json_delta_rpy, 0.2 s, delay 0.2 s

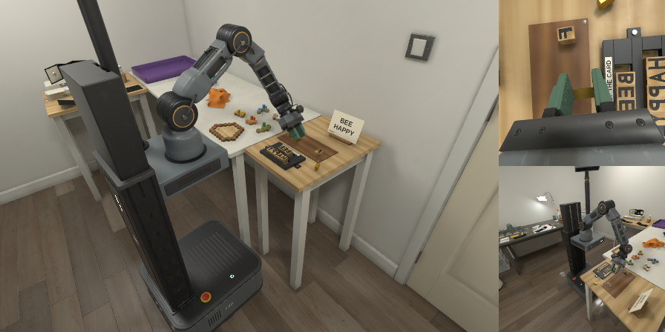R 519 -167 73, 0 -67 -74, -100 0 0, 29. Base. Camera -315 -840 702, 51 63 -59, 75 -66 -5

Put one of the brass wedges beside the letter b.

{"arm": {"position": {"x": -19.6, "y": -8.0, "z": -2.4}, "rotation": {"roll": -0.2, "pitch": 0.1, "yaw": -1.4}, "grip": 0.00}}
